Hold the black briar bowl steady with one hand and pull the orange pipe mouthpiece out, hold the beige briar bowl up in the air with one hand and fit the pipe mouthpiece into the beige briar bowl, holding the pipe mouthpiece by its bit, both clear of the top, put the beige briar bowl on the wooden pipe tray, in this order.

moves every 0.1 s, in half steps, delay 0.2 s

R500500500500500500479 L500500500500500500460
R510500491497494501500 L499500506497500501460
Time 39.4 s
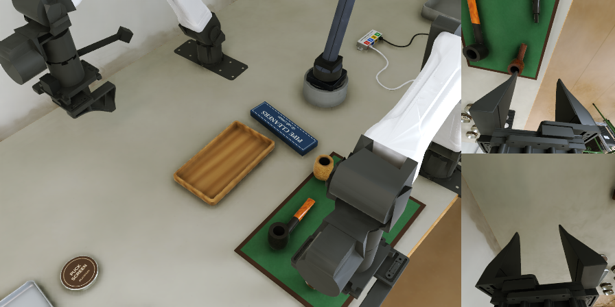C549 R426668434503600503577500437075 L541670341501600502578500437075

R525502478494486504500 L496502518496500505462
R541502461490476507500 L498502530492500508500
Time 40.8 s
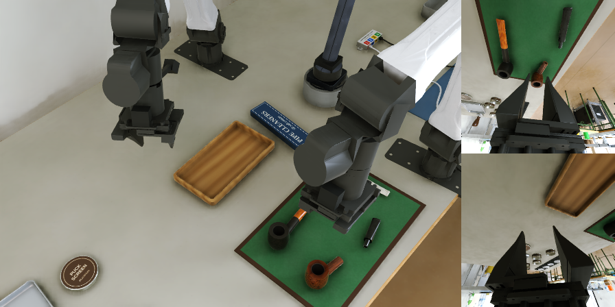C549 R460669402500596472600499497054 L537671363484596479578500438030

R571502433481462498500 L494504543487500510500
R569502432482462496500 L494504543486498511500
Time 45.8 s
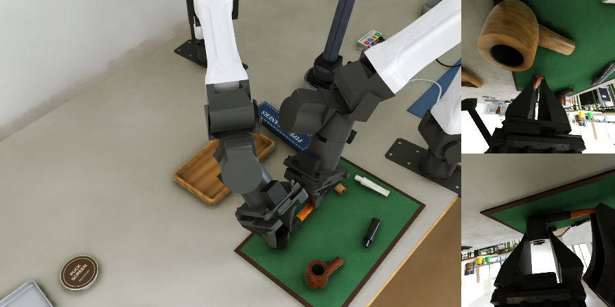C549 R513685362556572459569487571036 L530688383470589465573497432013

R412596505527528514500 L597496534520522439500
R401602502526530516500 L607492534521522433500
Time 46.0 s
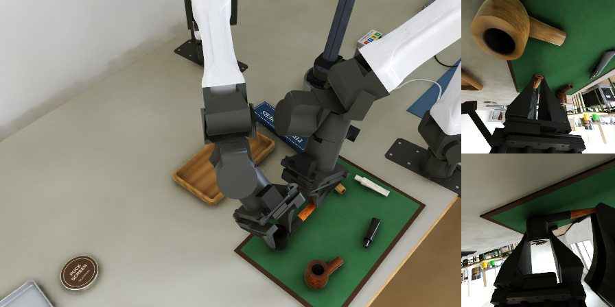C549 R512685362557572461570482569036 L531686382474591467570494429013

R392606498524532519500 L618486534521522426500
R381610493523534523500 L629480535522522420500
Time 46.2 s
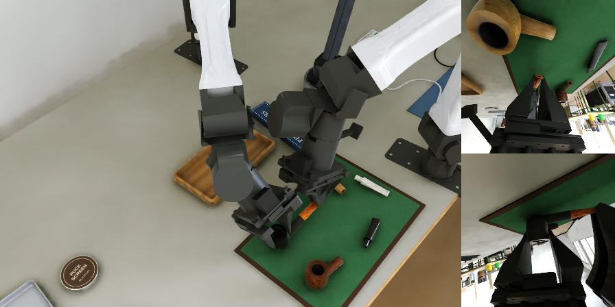C549 R512685362559571462572474564036 L532684381482593469564487424013

R372614492521534527500 L639474537521522417500
R366616491517530531500 L644476541518518418500
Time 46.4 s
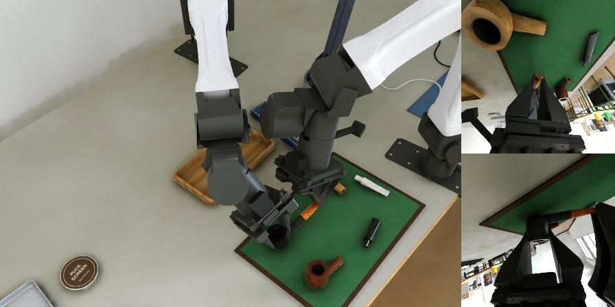C549 R512685361560570462574470560036 L532683381487594469559482422013

R362618490511526540500 L648478545513516421500
R358620490509526543500 L652478547509514419500
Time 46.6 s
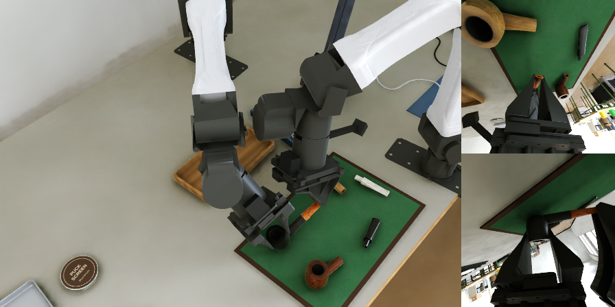C549 R511685361561569462575465556036 L533682380493595469553477419013

R354622488509526545500 L656476547507514415500
R356622489 L649474539498516414500
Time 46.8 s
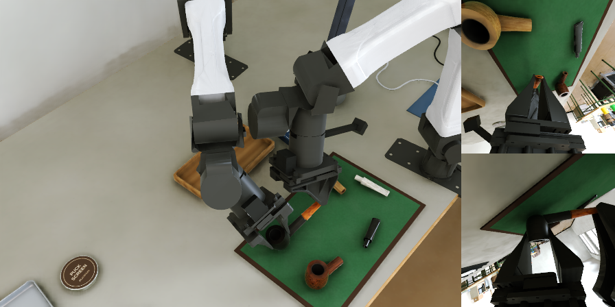C549 R511685361562569462575464556036 L533681380496594465549472418013

R358622490509524545500 L641474532492518414500
R362620492509524543500 L629474524487520416500
